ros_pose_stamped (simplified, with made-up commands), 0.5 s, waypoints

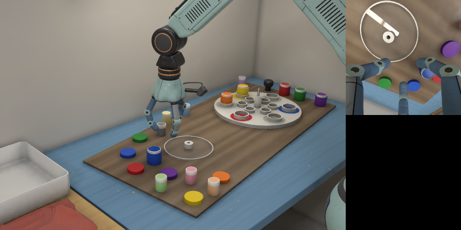R 494 103 89, 1 -1 -100, -1 100 -1, 55, tips 0 -36 146, 31 18 147, -31 18 146. Base. Camera -218 971 628, 57 -71 -41, -78 -63 1
pose: {position: {x: 0.4938, y: 0.1031, z: 0.0887}, orientation: {x: -0.004, y: 1.000, z: -0.004, w: 0.004}}
gripper: {position: 0.0550}
thumb: {thumb_x: 0.0000, thumb_y: -0.0356, thumb_z: 0.1462}
index: {index_x: 0.0308, index_y: 0.0176, index_z: 0.1468}
middle: {middle_x: -0.0306, middle_y: 0.0178, middle_z: 0.1464}
base: {forward: 0.0000, left: 0.0000, turn_left: 0.000}

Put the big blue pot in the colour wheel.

pose: {position: {x: 0.4856, y: 0.1730, z: 0.0813}, orientation: {x: 0.000, y: 1.000, z: 0.002, w: 0.003}}
gripper: {position: 0.0549}
thumb: {thumb_x: 0.0000, thumb_y: -0.0357, thumb_z: 0.1462}
index: {index_x: 0.0310, index_y: 0.0176, index_z: 0.1468}
middle: {middle_x: -0.0304, middle_y: 0.0178, middle_z: 0.1471}
base: {forward: -0.0003, left: 0.0000, turn_left: 0.000}
